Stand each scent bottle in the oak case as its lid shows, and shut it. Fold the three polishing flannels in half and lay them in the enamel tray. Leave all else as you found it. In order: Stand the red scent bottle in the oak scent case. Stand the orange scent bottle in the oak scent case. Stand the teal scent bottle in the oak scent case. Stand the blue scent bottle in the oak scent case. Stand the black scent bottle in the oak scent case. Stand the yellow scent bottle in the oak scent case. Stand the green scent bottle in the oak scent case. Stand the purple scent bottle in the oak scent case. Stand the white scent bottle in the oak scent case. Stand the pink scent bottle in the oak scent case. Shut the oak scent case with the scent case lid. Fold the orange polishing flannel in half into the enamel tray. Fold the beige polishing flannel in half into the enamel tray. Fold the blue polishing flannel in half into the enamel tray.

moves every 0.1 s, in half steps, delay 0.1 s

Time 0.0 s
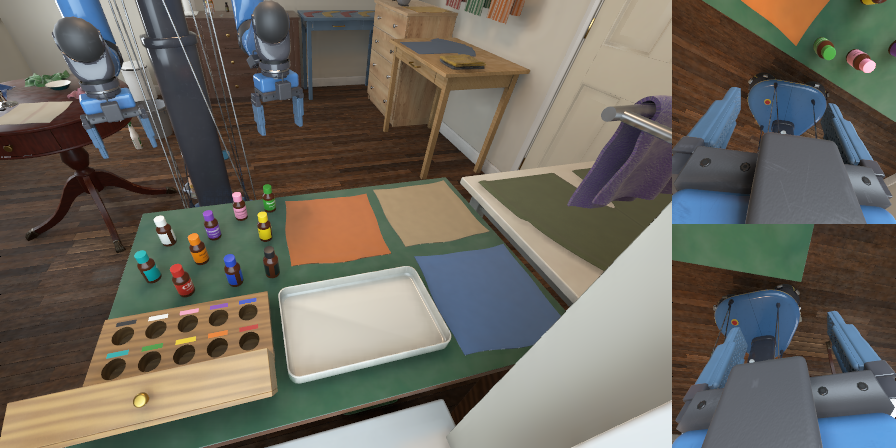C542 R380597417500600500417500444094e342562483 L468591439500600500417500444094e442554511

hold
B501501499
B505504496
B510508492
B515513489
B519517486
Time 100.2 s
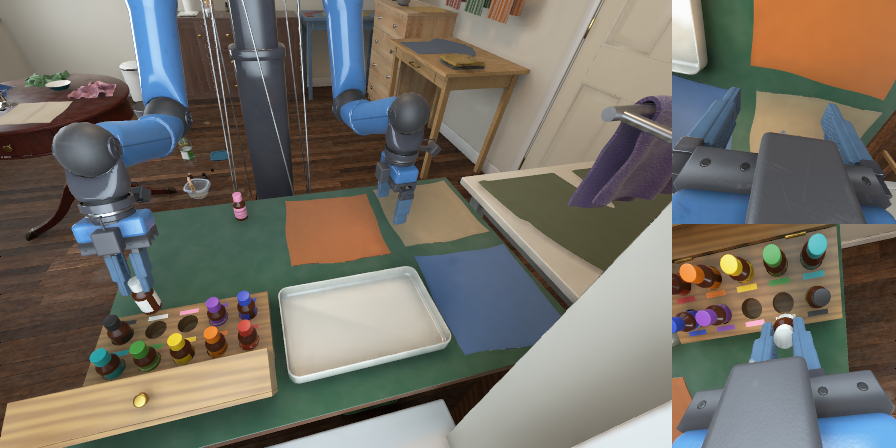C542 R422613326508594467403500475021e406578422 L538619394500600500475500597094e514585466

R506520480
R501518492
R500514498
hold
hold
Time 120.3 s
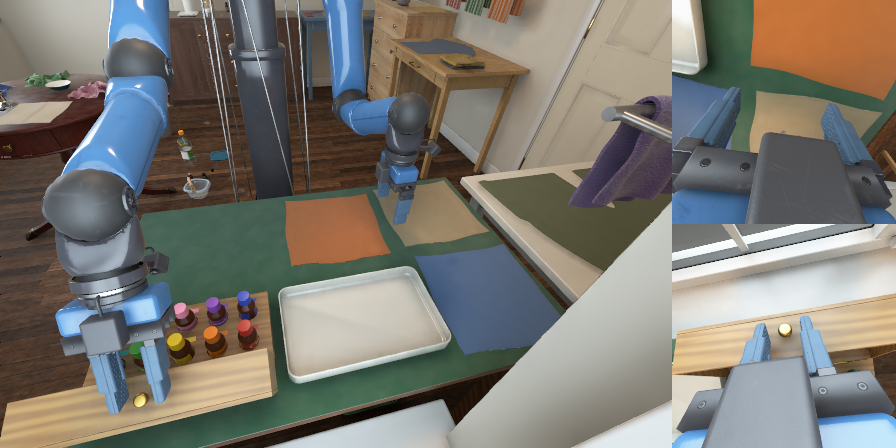C542 R448603281513585449403500475036e420543388 L538619394500600500475500597094e514585466

R500498500500500500495
hold
R500500500500500500495
hold
R500500500500500500495
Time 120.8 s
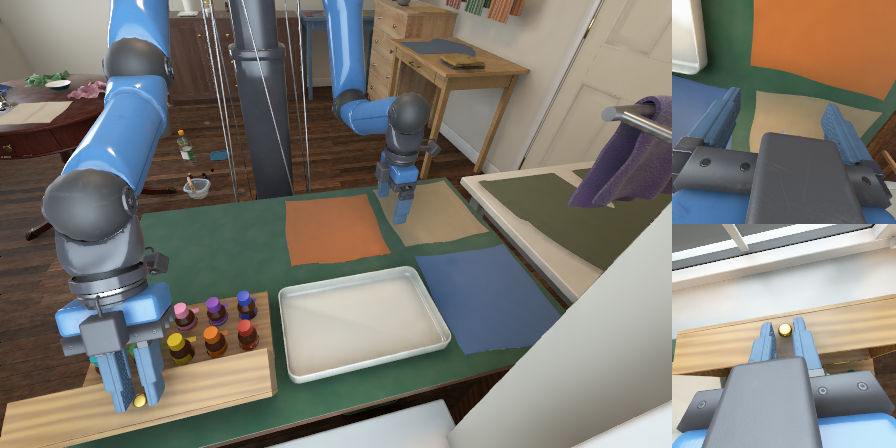C542 R448603281513585449403500475023e420543388 L538619394500600500475500597094e514585466

hold
R500498502500500500495
hold
hold
hold
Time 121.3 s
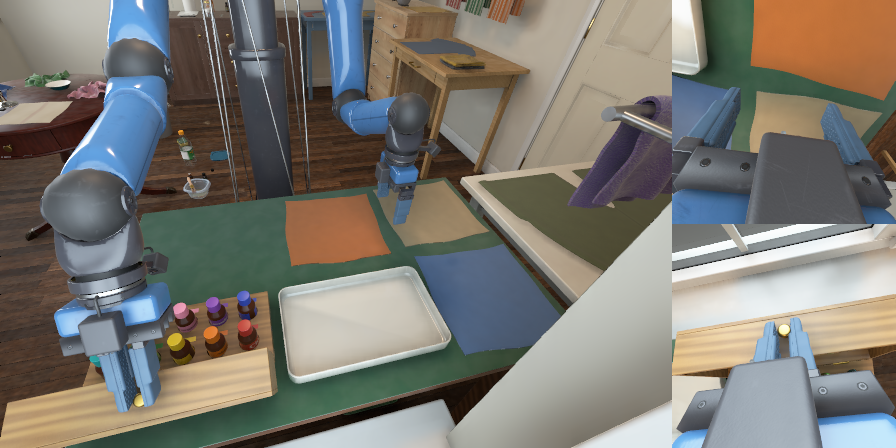C542 R447603281513585449403499475016e420543388 L538619394500600500475500597094e514585466

R500500500500500500495
hold
hold
R501496506
R501494512
R499492516
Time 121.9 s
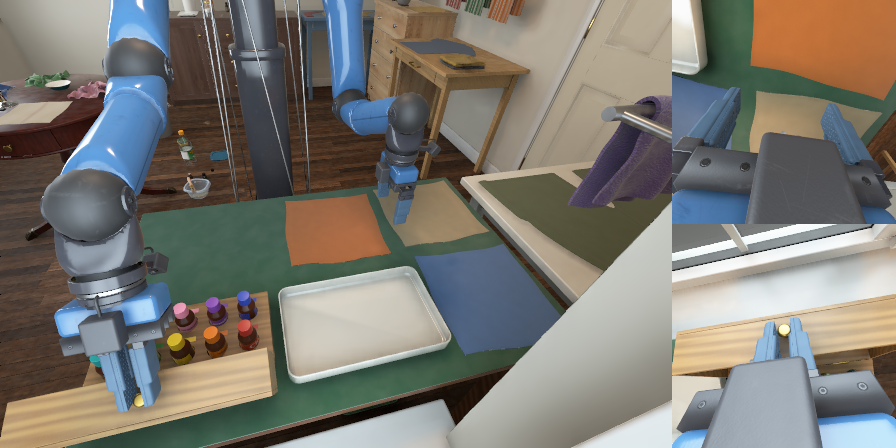C542 R448603281513585449403499475016e420544389 L538619394500600500475500597094e514585466

R498490524
R495488532
R492486539502498498500
R492490543
R492492543
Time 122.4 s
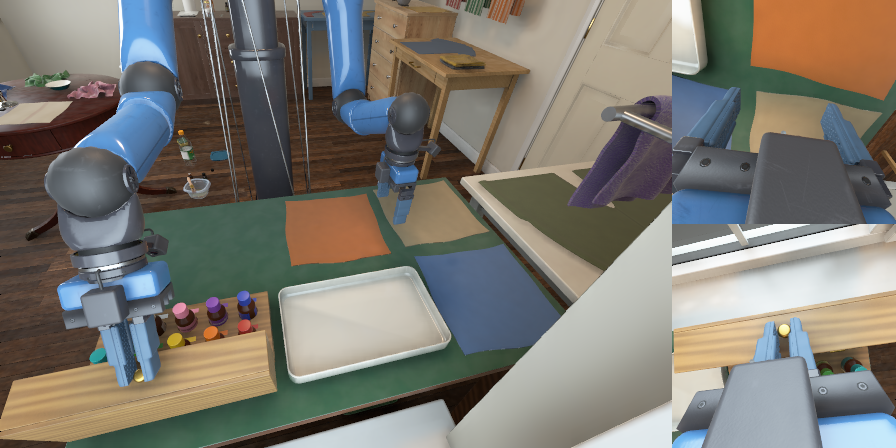C542 R446600288513585448403500475016e418555396 L538619394500600500475500597094e514585466

R492496545500500500500
R492500545498500500500
R492502543496500500500
R492506543494500497500
R492510543494500497500
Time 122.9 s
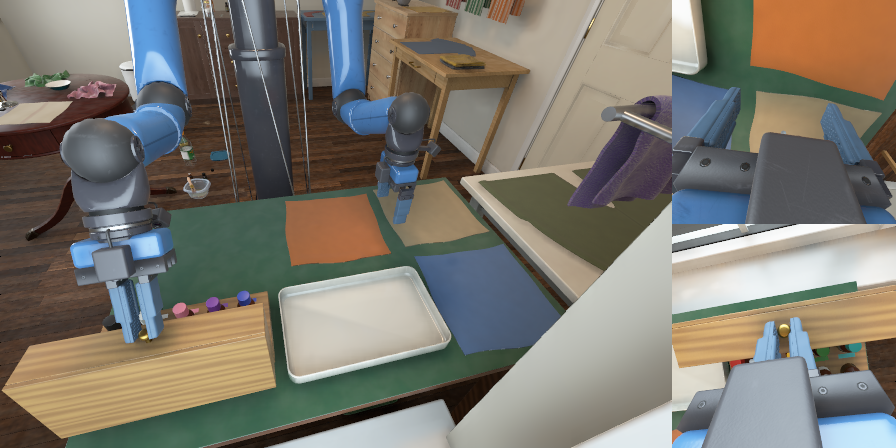C542 R443597300513583446403499475016e416567407 L538619394500600500475500597094e514585466

R492512543494500497500
R492514541492498497500
R492518539492498497500
R492520539492500497500
R493522537492500497500
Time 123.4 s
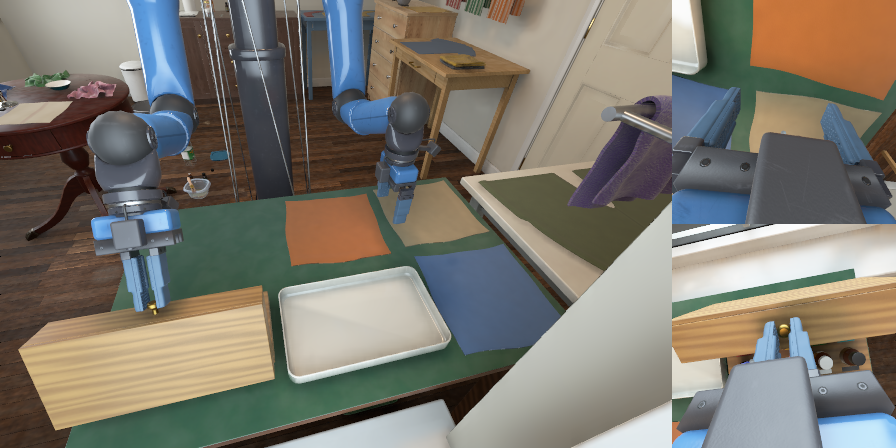C542 R440599311516578439403500475016e412577421 L538618394500600500475500597094e514585466

R493524535492500497500
R493528535492500497500
R493530534492500497500
R493532532492500497500
R493534530492500497500
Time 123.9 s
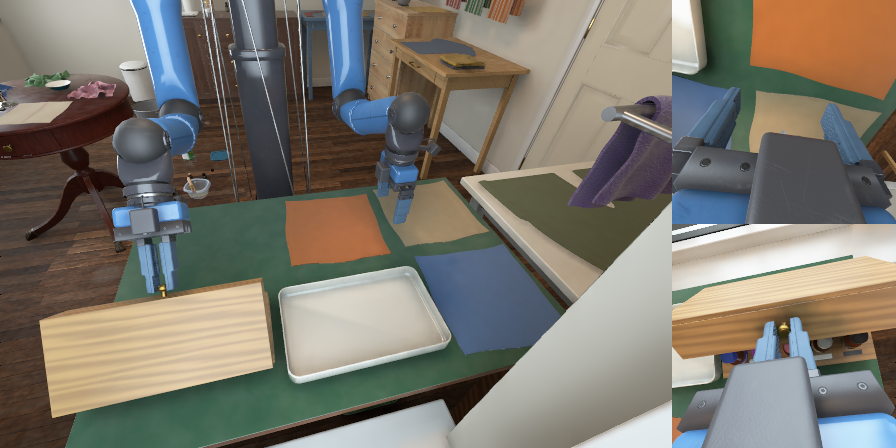C542 R437604322517572433403500475016e408584435 L538618394500600500475500597094e514585466

R496534526492498497500
R496536524490498497500
R496538522490500497500
R496540520490500497500
R496540518490500499500
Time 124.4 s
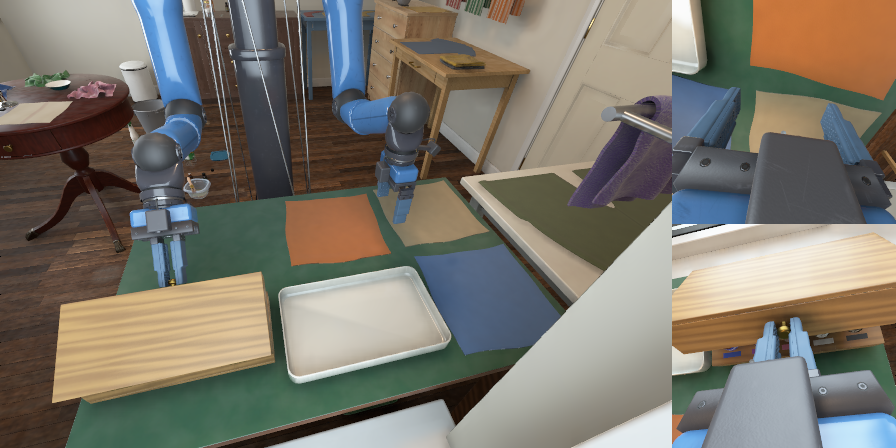C542 R436612329519566428403500475016e405588449 L538618394500600500475500597094e514585466

R497536514492500499500
R499530508494500497500
R500524504494500497500
R500520502
R500514500496500500500
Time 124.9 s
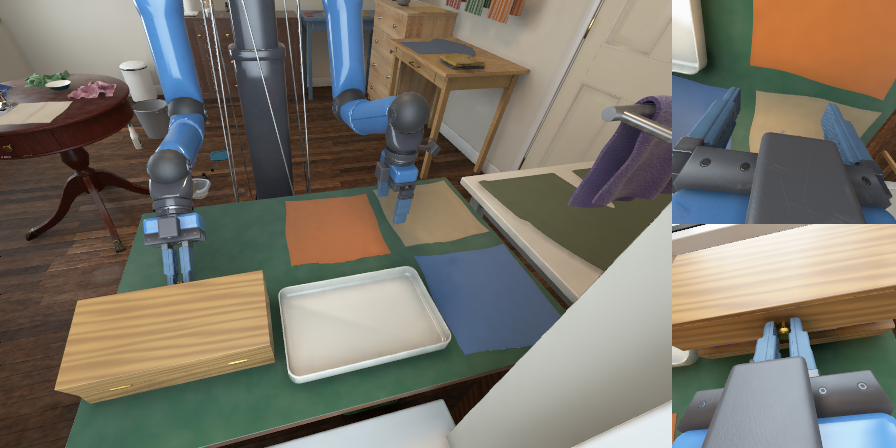C542 R434621334520561423403500475016e403589457 L538618394500600500475500597094e514585466

R502508498
hold
R502502496
hold
hold
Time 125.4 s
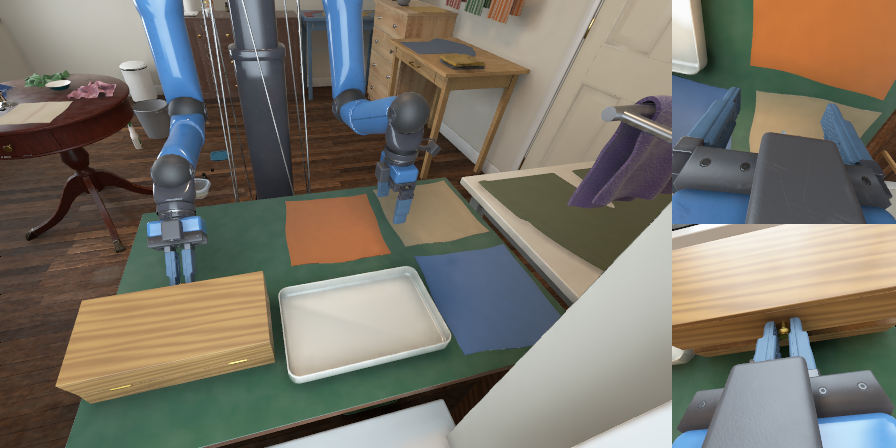C542 R434624335520559422403499475016e402590458 L538618394500600500475500597094e514585466

hold
R503504494498500498500
R503508494496500498500
R501510494494500497500
R501512494
R501512494
